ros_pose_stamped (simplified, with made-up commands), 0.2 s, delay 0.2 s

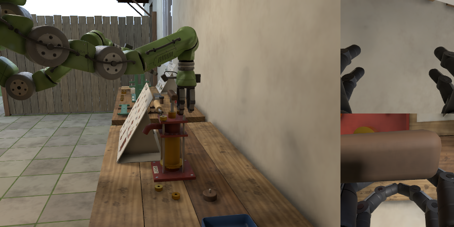R 661 3 229, 0 0 -100, 17 98 -1, 18, tips 17 -15 146, 18 19 146, -18 5 141, -18 -4 141. L 576 216 370, 89 19 -41, -20 98 0, 102, tips 19 59 146, 18 -59 147, -18 -59 147, -18 58 147. Base. Camera 323 -951 482, 27 93 -25, 96 -28 0
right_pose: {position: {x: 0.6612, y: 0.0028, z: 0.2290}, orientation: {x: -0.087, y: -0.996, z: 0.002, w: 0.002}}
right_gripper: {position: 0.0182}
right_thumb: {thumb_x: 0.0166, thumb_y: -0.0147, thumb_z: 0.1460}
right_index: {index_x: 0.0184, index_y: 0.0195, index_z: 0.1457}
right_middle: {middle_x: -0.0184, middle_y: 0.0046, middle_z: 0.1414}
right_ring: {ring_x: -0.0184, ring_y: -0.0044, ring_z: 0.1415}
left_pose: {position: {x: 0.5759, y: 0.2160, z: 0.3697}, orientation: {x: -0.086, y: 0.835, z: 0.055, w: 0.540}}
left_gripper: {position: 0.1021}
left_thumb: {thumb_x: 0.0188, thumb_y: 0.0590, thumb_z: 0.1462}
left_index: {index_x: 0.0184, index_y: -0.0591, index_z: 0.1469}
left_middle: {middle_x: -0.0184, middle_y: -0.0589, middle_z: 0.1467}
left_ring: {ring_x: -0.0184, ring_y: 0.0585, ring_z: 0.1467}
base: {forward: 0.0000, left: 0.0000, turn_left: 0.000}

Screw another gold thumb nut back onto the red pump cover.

right_pose: {position: {x: 0.6617, y: 0.0009, z: 0.2301}, orientation: {x: -0.144, y: -0.990, z: 0.000, w: -0.001}}
right_gripper: {position: 0.0036}
right_thumb: {thumb_x: 0.0182, thumb_y: 0.0228, thumb_z: 0.1215}
right_index: {index_x: 0.0184, index_y: -0.0306, index_z: 0.1101}
right_middle: {middle_x: -0.0184, middle_y: -0.0316, middle_z: 0.1120}
right_ring: {ring_x: -0.0184, ring_y: 0.0320, ring_z: 0.1120}
left_pose: {position: {x: 0.5761, y: 0.2161, z: 0.3695}, orientation: {x: -0.086, y: 0.835, z: 0.055, w: 0.540}}
left_gripper: {position: 0.1025}
left_thumb: {thumb_x: 0.0188, thumb_y: 0.0592, thumb_z: 0.1462}
left_index: {index_x: 0.0184, index_y: -0.0594, index_z: 0.1468}
left_middle: {middle_x: -0.0184, middle_y: -0.0592, middle_z: 0.1466}
left_ring: {ring_x: -0.0184, ring_y: 0.0588, ring_z: 0.1467}
base: {forward: -0.0001, left: 0.0001, turn_left: 0.000}
